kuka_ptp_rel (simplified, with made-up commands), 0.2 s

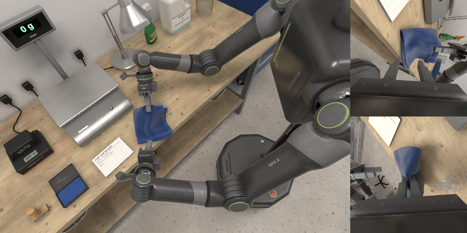R joints 48 -1 67 39 -104 21, 625 -15 1002, -3 57 -82, 5 -82 -57, 7. L joints 35 20 70 76 -94 15, 606 162 982, 4 -83 -56, 3 -56 83, 44. Torso joints 796. Camera 444 473 1743, 8 -51 -85, -100 -2 -8

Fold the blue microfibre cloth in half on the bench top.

R: PTP_REL {A1 -2.37, A2 2.83, A3 -0.63, A4 3.79, A5 2.21, A6 -2.51}
R: GRIP(4.1)
L: PTP_REL {A1 -0.01, A2 -0.01, A3 0.06, A4 -0.02, A5 0.00, A6 0.04}
